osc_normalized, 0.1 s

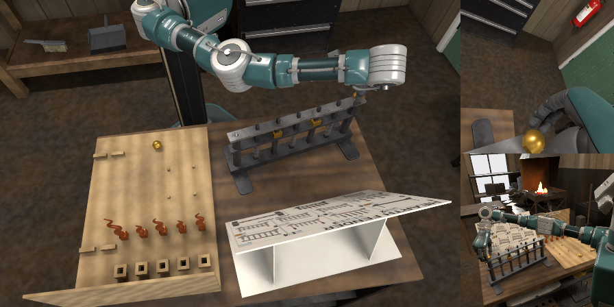R 633 61 195, -1 0 -100, -32 95 1, 34, tips 15 22 124, 24 71 126, 6 71 126, -10 40 66, -22 39 59. Base. Camera 799 -569 823, -39 36 -85, 72 70 -4

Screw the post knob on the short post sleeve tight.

[0.000, 0.000, 0.000, 0.000, 0.000, 0.000, 0.38, 0.000, 0.015, 0.000, 0.000, -0.019, 0.000, 0.003, -0.016, 0.000, 0.000, 0.000, 0.000, 0.000, 0.000, 0.000, 0.000, 0.000, 0.000]
